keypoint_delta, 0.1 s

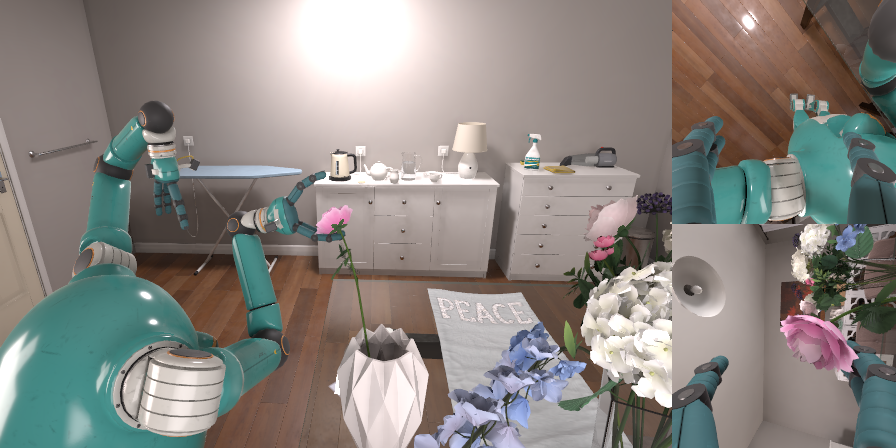R -22 266 847, 92 -28 -27, 26 96 -11, 124, tips 0 -71 146, 12 70 147, -12 70 146. L -405 307 925, 0 100 0, 64 0 -77, 126, tips 0 75 145, 12 -74 147, -12 -74 147. Camera 726, -1 34 94, 100 2 0

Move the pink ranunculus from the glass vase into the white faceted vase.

R500504500498497501500505500t500496500i500504500m500504500 L500500500
